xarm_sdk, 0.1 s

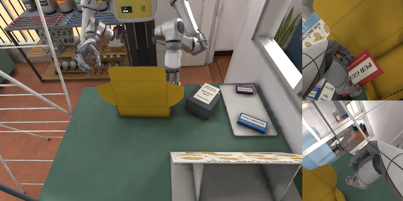R 649 -141 200, 72 52 -47, 59 -81 1, 25, tips 15 30 134, 25 71 135, 7 71 135, -12 72 132. L 704 198 129, 14 -1 -99, -99 5 -14, 75, tips 11 -5 134, 25 -96 135, 7 -96 136, -12 -91 131. Base. Camera 1301 173 690, -66 -7 -75, -3 100 -7
right.set_servo_cartesian([649.4, -140.9, 199.8, 179.0, -62.1, 36.8])
right.set_gripper_position(204)
right.move_thumb(15.2, 30.0, 134.1)
right.move_index(24.5, 71.0, 135.0)
right.move_middle(6.6, 71.2, 135.5)
right.move_ring(-11.7, 71.8, 131.6)
left.set_servo_cartesian([704.3, 197.6, 128.8, -171.9, -0.1, -93.2])
left.set_gripper_position(614)
left.move_thumb(11.1, -5.1, 134.0)
left.move_index(24.7, -96.2, 135.4)
left.move_middle(6.6, -96.4, 135.7)
left.move_ring(-11.5, -90.7, 131.0)
base.move(0.0, 0.0, 0.0)

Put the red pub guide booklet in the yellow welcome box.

right.set_servo_cartesian([649.3, -140.9, 199.8, 179.0, -62.1, 36.8])
right.set_gripper_position(205)
right.move_thumb(14.9, 29.9, 134.1)
right.move_index(24.6, 71.1, 135.0)
right.move_middle(6.6, 71.1, 135.8)
left.set_servo_cartesian([702.6, 142.4, 124.5, -172.0, -0.2, -93.3])
left.set_gripper_position(494)
left.move_thumb(10.2, -23.2, 133.8)
left.move_index(23.9, -87.8, 135.6)
left.move_middle(6.4, -89.2, 135.1)
left.move_ring(-10.5, -90.7, 131.0)
